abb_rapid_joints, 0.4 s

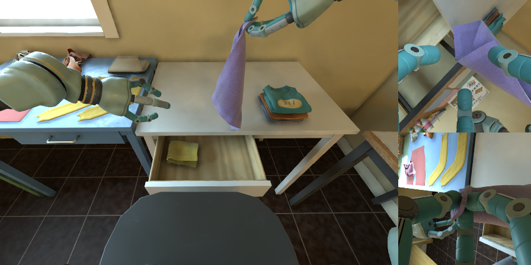R joints 91 44 -45 107 120 -92 -140, 536 -120 1182, 51 68 -53, -32 -42 -85, 2, tips 0 -12 144, 7 5 143, -7 4 143. L joints 88 63 -76 131 101 -53 -92, 464 118 1003, 42 -70 -57, 89 20 40, 56, tips 0 35 147, 31 -18 147, -32 -18 147. Torso joints 263. Base. Head 0 49. Camera 103 0 1296, 66 0 -75, 0 -100 0
T_ROB_R: MoveAbsJ [90.8,44.1,-44.7,107.3,119.5,-91.6,-139.6], vmax, fine, tool0;
T_ROB_R: g_MoveTo 2.5;
T_ROB_R: Set_thumb [0.0,-11.5,143.9];
T_ROB_R: Set_index [6.7,4.7,142.7];
T_ROB_R: Set_middle [-6.7,4.5,143.0];
T_ROB_L: MoveAbsJ [88.5,62.7,-76.4,130.8,100.6,-53.0,-92.2], vmax, fine, tool0;
T_ROB_L: g_MoveTo 55.8;
T_ROB_L: Set_thumb [0.0,35.5,146.9];
T_ROB_L: Set_index [31.2,-17.9,146.6];
T_ROB_L: Set_middle [-31.6,-18.0,146.7];
Set_torso [263.1];
Set_base [0.0,0.0,0.0];
Set_head [0.1,48.7];

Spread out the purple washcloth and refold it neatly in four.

T_ROB_R: MoveAbsJ [88.8,43.2,-41.8,101.8,130.0,-93.8,-152.4], vmax, fine, tool0;
T_ROB_R: g_MoveTo 0.1;
T_ROB_R: Set_thumb [0.0,-3.9,140.0];
T_ROB_R: Set_index [-2.3,-1.4,137.7];
T_ROB_R: Set_middle [0.9,-0.7,137.4];
T_ROB_L: MoveAbsJ [85.6,64.8,-74.9,131.3,104.8,-46.2,-91.3], vmax, fine, tool0;
T_ROB_L: g_MoveTo 55.7;
T_ROB_L: Set_index [30.7,-18.3,146.5];
T_ROB_L: Set_middle [-31.6,-18.1,146.7];
Set_base [0.2,0.0,0.0];
Set_head [-0.1,48.7];
